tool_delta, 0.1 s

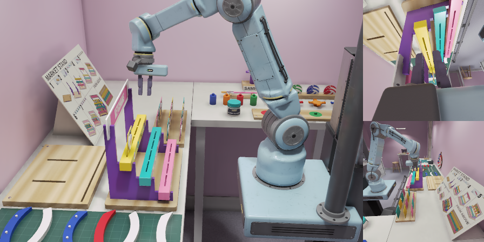R -124 446 1140, -5 97 -24, 100 4 -5, 16. Base. Camera 1498, 0 44 90, 100 0 0

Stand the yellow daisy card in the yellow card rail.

R548513499500500500500 B500500500
